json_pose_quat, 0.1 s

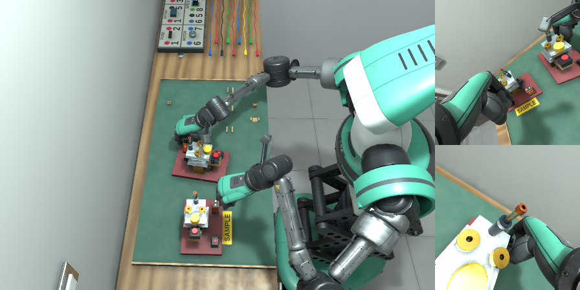R 613 -92 61, 1 1 -100, 99 -16 0, 10, tips 16 29 124, 15 64 125, 7 45 63, -10 43 56, -22 42 51. L 466 170 183, 0 0 -100, -100 0 0, 0, tips 21 -44 80, 18 -47 124, 6 -44 75, -10 -40 66, -22 -38 60. Base. Camera 485 662 1157, 2 -57 -82, -100 -3 0
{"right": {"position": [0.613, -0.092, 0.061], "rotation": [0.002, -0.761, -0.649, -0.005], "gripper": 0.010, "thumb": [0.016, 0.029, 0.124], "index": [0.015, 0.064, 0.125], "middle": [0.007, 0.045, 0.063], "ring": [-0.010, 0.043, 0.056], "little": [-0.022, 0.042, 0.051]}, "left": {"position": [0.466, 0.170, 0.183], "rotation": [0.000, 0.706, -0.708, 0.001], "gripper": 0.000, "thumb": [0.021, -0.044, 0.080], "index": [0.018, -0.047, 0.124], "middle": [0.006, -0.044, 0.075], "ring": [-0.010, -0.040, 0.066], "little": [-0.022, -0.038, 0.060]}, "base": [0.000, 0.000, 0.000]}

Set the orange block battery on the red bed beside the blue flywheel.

{"right": {"position": [0.615, -0.093, 0.058], "rotation": [0.001, -0.762, -0.647, -0.006], "gripper": 0.000, "thumb": [0.018, 0.056, 0.114], "index": [0.020, 0.037, 0.114], "ring": [-0.010, 0.043, 0.055], "little": [-0.021, 0.041, 0.052]}, "left": {"index": [0.017, -0.048, 0.125], "middle": [0.007, -0.043, 0.074], "little": [-0.022, -0.039, 0.060]}}
